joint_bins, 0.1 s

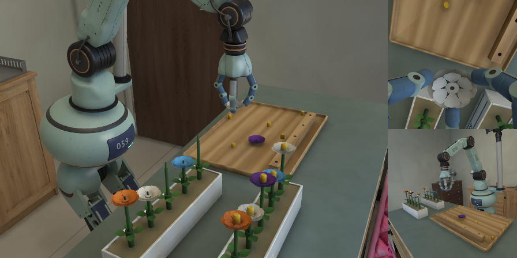R joints 0 17 96 1 59 12, 484 3 214, 0 1 -100, 98 -21 0, 50, tips 0 -33 147, 28 16 147, -29 16 147. Torso joints 274. Base. Camera 918 -985 699, -44 77 -46, 87 48 -3

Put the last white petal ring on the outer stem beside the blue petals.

137 126 127 130 131 113 63 128 128 128 128 128 128 128 128 128 128 128 128 128
